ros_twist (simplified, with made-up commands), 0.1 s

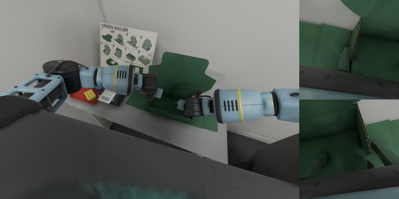R 524 -96 20, 54 -2 -84, -5 -100 0, 110. L 542 108 24, 38 -3 -93, -7 -100 0, 3. Base. Head 16 55. Camera 151 20 562, 55 16 -82, 28 -96 0

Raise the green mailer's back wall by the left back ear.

right_twist: {linear: {x: -0.025, y: -0.051, z: 0.181}, angular: {x: 0.17, y: 0.34, z: 0.00}}
right_gripper: {position: 0.070}
left_twist: {linear: {x: 0.000, y: 0.000, z: -0.011}, angular: {x: 0.00, y: 0.00, z: 0.00}}
left_gripper: {position: 0.000}
cmd_vel: {linear: {x: 0.000, y: 0.000}, angular: {z: 0.00}}
head: {pan: 0.00, tilt: 0.00}
